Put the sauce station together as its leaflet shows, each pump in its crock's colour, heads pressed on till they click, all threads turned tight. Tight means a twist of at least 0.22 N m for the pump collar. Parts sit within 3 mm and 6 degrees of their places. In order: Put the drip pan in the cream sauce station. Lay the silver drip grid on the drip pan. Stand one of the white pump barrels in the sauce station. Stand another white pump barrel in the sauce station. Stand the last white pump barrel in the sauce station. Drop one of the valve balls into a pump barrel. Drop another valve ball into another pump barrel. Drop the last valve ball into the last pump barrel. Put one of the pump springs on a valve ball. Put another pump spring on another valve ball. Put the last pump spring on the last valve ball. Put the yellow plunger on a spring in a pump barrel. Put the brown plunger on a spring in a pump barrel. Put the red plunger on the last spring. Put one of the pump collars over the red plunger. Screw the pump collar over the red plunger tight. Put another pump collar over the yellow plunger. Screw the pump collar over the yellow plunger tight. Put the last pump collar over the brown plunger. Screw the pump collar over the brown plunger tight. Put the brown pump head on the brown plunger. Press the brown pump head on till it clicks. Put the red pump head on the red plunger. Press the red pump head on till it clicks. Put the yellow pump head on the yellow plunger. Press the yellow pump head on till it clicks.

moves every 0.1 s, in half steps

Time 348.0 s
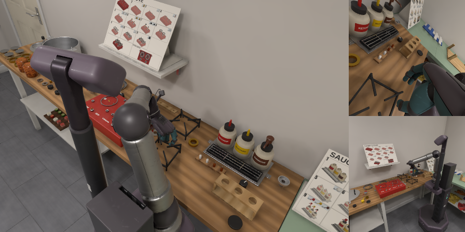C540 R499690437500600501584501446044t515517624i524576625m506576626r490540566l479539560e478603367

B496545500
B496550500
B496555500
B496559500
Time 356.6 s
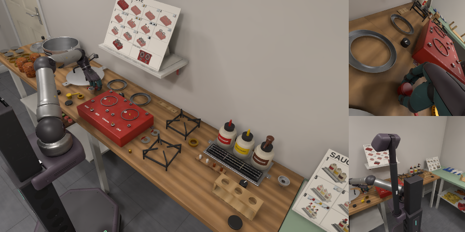C540 R383725584500600500576500435020t516529624i524564625m507563625r490542557l478541552e347651515

R505414492500496500500
R504390472500494500500
R506386438500490500500
R508394408500488500500
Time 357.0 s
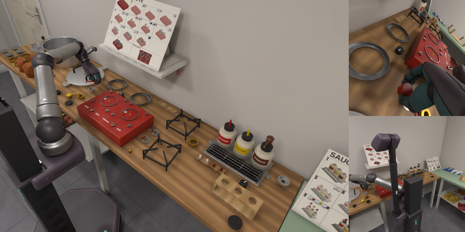C540 R383711581500600500578500437020t516529624i524564625m507563625r490542556l478542551e347642510

R510412382500488500500
R513426367500488500500
R513440359500488500500
R514448353500488500500
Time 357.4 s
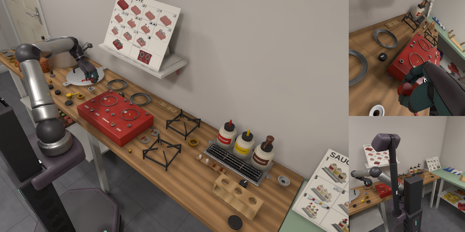C540 R385698562500600501582501442020t516529624i524564625m507563625r490542556l478542551e344623492

R514456351500488500500
R514462349498488500500
R514470351498488500500
R514478353498488500500
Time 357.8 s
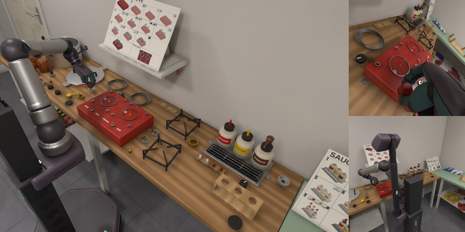C540 R388692539500600501585501448020t516529624i524564625m507563625r490542556l478542551e348608469

R511488368498488500500
R509496388
R505502426
R503502460500498500500
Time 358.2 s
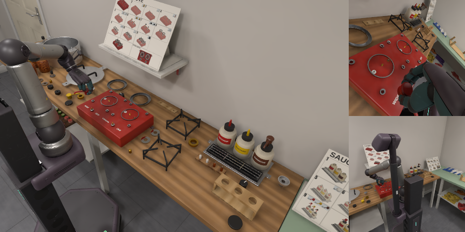C540 R389690521499600500588501452020t516529624i524564625m507563625r490542556l478542551e360601452

hold
hold
hold
hold
B500497500
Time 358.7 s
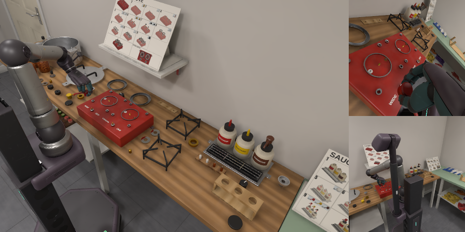C540 R389691519499600500588501453020t516529624i524564625m507563625r490542556l478542551e361600450

B500488500
B500475500
R504498494500500500500 B500461500
B500450500
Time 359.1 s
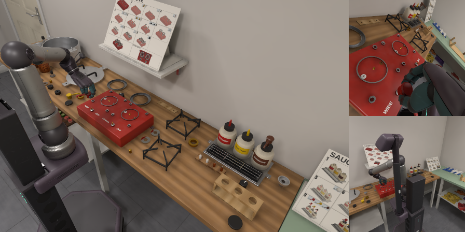C540 R394691515500600500588500453020t516529624i524564625m507563625r490542556l478542551e369600444

B501442500
B501437500
Rt500522493r500501500 B501435500
B500435500
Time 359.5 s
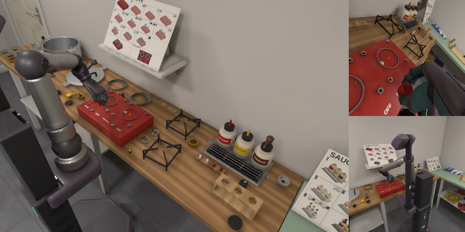C540 R416691497500600500588500453020t516529624i524564625m507563625r490543556l478542551e388600428

B500439500
B500445500
B500454500
B500465500
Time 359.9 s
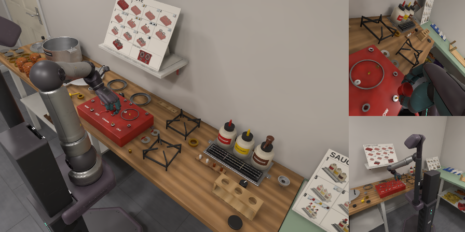C540 R435691482500600500588500453020t515528624i524563625m507563625r490543556l478542551e406600413

B500478500
B500491500
R498500502
hold
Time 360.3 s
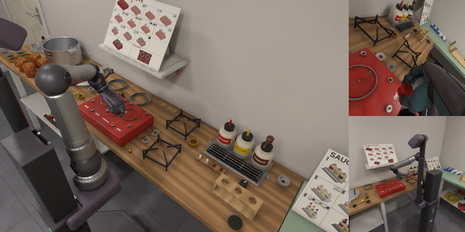C540 R439691478500600500588500453020t515528624i524563625m507563625r490543556l478542551e411600409

hold
Rt502522493i499490497
hold
hold
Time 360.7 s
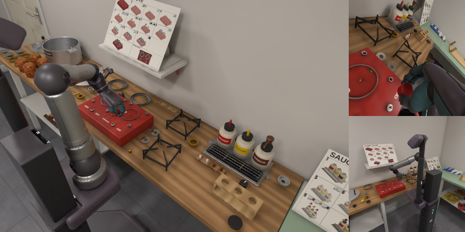C540 R439691478500600500588500453020t515528624i524563625m507563625r490543556l478542551e410600409

hold
R519484485500498500500
R542470473500494500500
R577458459500490500500
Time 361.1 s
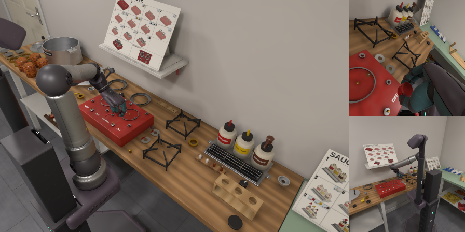C540 R442688476500600500589500454020t515528624i524563625m507563625r490543556l478542551e413600407

R607456453500488500500t503522493
R629460454500486500500
R641464459500486500500
R647468466500484498500
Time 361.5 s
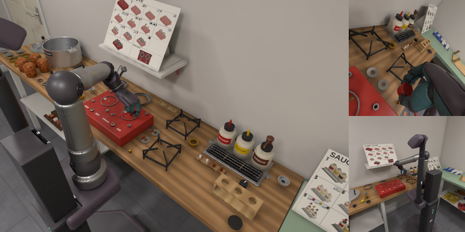C540 R462682470499600500592501461020t516528624i524563625m507563625r490543556l478542551e425599397

R650472470500484498500
R650474474500484498500
R652476476500486498500
R652478480500486498500
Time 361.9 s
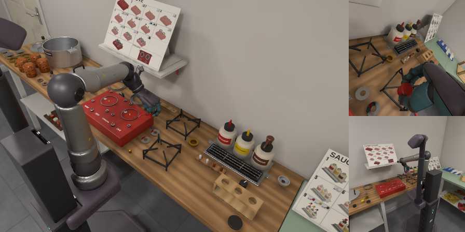C540 R482678467499600500595501468020t516528624i524563625m507563625r490543556l478542551e426599394

R653478484500486498500e447500581
R653478488500484498500m499489496e440506618
R655478492502484498500
R657478494502484496500
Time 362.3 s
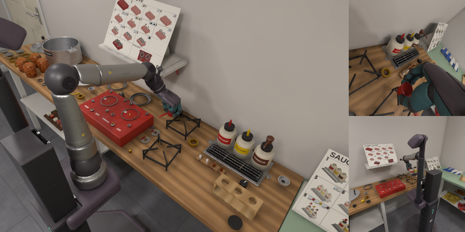C540 R506675465498600499597502476020t516528624i524563625m506563626r490543556l478542551e418600409

R659480496502484496500
R660486499500484496500
R660488501500484498500
R658492504502484498500
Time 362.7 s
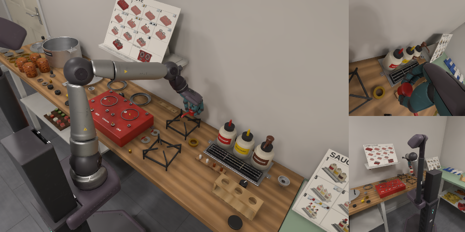C540 R530672465499600499599500484020t516528624i524563625m506563626r490543556l478542551e424604429

R658492506502484498500
R656496510502484498500
R655498514502484500500
R653502518502484500500
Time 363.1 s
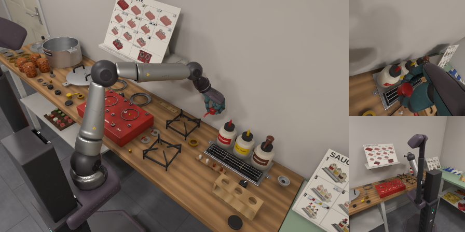C540 R558671467500600499600500493020t516528624i524563625m506563626r490543556l478542551e443611439

R647506522502486500500
R625514522502488498500
R595520522502490498500
R559518516
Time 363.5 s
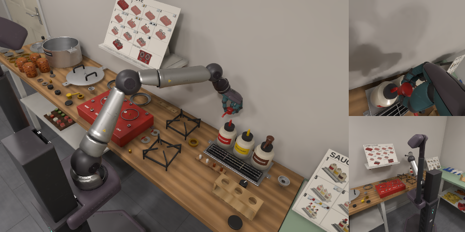C540 R576672469500600499600500499020t516528624i524563625m506563626r490543556l478542551e463622442

R527510510502496500500
R510504503
hold
R500500500
